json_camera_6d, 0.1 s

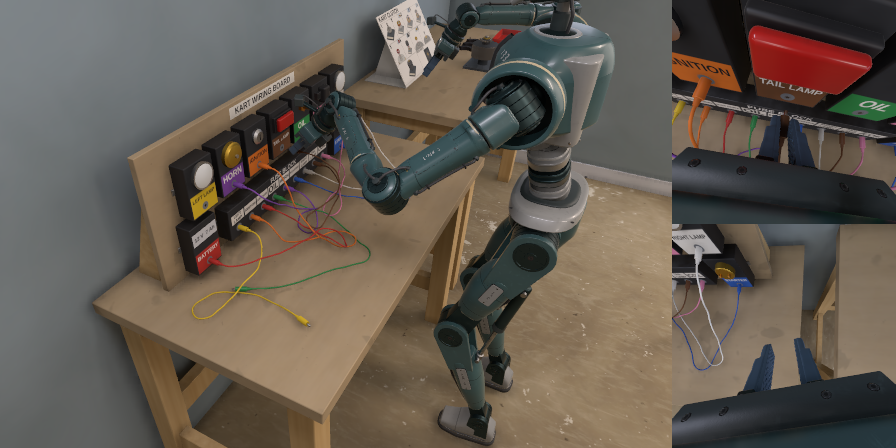R 303 -510 1713, -48 63 61, 23 -58 78, 28. L -111 -212 1437, -59 41 69, 48 -51 71, 12. Base. Camera 882, -1 -81 -59
{"right": {"position": [0.303, -0.510, 1.713], "rotation": [-0.844, -0.519, -0.134, 0.233, -0.581, 0.780], "gripper": 0.028}, "left": {"position": [-0.111, -0.212, 1.437], "rotation": [-0.646, -0.756, -0.106, 0.482, -0.511, 0.712], "gripper": 0.012}, "base": [0.000, 0.000, 0.000]}

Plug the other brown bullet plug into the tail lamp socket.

{"right": {"position": [0.303, -0.510, 1.713], "rotation": [-0.844, -0.519, -0.134, 0.233, -0.581, 0.780], "gripper": 0.028}, "left": {"position": [-0.120, -0.214, 1.440], "rotation": [-0.625, -0.771, -0.126, 0.481, -0.507, 0.715], "gripper": 0.000}, "base": [0.000, 0.000, 0.000]}
